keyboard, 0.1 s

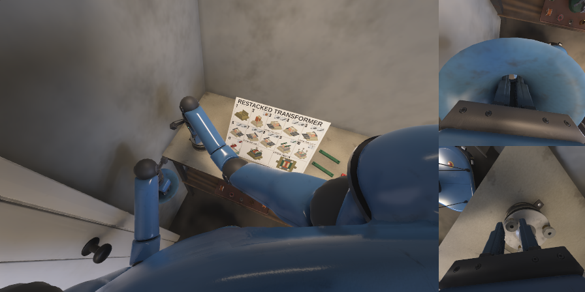R -118 692 492, 0 100 0, -50 0 87, 32. L -249 745 240, 0 100 0, 92 0 -40, 14. Base. Head -17 57. Camera 798, 0 84 54, 100 0 0

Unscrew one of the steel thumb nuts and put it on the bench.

R> f2 s1 x32 L> z4
